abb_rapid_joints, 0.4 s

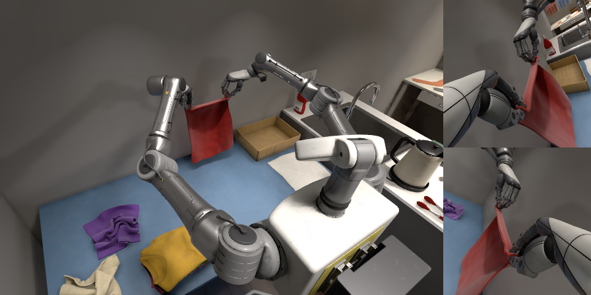R joints 85 51 -59 57 119 -62 -41, 835 -221 417, 13 23 -96, 48 84 26, 1, tips 18 48 132, 26 65 136, 7 65 136, -12 58 131. L joints 78 26 -33 63 78 -69 -18, 832 9 419, 12 -23 -97, -49 83 -26, 0, tips 18 -45 133, 27 -59 136, 7 -58 135, -12 -52 132. Torso joints 796. Base. Camera -120 446 1081, 63 -42 -66, -52 -85 5
T_ROB_R: MoveAbsJ [84.7,50.7,-59.2,57.1,119.0,-62.0,-40.5], vmax, fine, tool0;
T_ROB_R: g_MoveTo 0.6;
T_ROB_R: Set_thumb [18.3,47.8,131.7];
T_ROB_R: Set_index [25.7,64.6,136.1];
T_ROB_R: Set_middle [6.6,64.6,135.9];
T_ROB_R: Set_ring [-11.6,57.5,131.1];
T_ROB_L: MoveAbsJ [78.2,25.6,-32.5,62.9,78.0,-68.9,-17.6], vmax, fine, tool0;
T_ROB_L: g_MoveTo 0.0;
T_ROB_L: Set_thumb [17.7,-45.3,133.3];
T_ROB_L: Set_index [27.1,-59.3,135.8];
T_ROB_L: Set_middle [7.0,-58.0,135.5];
T_ROB_L: Set_ring [-11.6,-51.6,131.8];
Set_torso [796.5];
Set_base [0.0,0.0,0.0];

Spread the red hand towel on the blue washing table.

T_ROB_R: MoveAbsJ [80.2,56.5,-60.5,69.3,118.5,-56.2,-37.0], vmax, fine, tool0;
T_ROB_R: g_MoveTo 0.0;
T_ROB_R: Set_thumb [19.3,64.8,123.8];
T_ROB_R: Set_index [22.8,48.1,129.9];
T_ROB_R: Set_middle [6.1,55.5,131.8];
T_ROB_L: MoveAbsJ [72.1,26.9,-33.5,73.7,74.0,-67.3,-11.7], vmax, fine, tool0;
T_ROB_L: Set_thumb [19.6,-67.4,123.5];
T_ROB_L: Set_index [22.4,-43.5,128.9];
T_ROB_L: Set_middle [6.2,-49.9,131.4];
Set_torso [795.6];
Set_base [0.1,0.0,0.0];
